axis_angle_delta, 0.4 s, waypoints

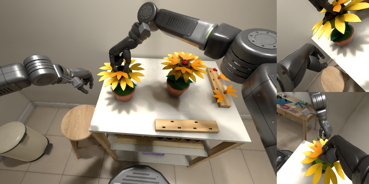R 469 114 996, -35 3 -93, -2 100 4, 2, tips 15 33 124, 16 57 125, 7 44 72, -10 41 64, -21 39 58. L 445 266 903, 0 0 -100, -94 33 0, 7, tips 15 -31 124, 15 -62 125, 7 -44 74, -10 -40 66, -22 -39 59. Base. Head 5 49. Camera 96 9 1359, 61 5 -79, 8 -100 0

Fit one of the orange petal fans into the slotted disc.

right position: 0.0 0.2 0.0; rotation: 0.66 0.15 -0.74 0.7; gripper: 0.0; thumb: 0.0 0.2 0.0; index: 0.0 -0.1 -0.1; middle: 0.0 0.0 0.0; ring: 0.0 0.0 0.0; little: 0.0 0.0 0.0
left position: 0.0 0.0 0.0; thumb: 0.0 0.0 0.0; index: 0.0 0.1 0.0; middle: 0.0 0.0 0.0; ring: 0.0 0.0 0.0; little: 0.0 0.0 0.0
base: 0.0 0.0 0.0
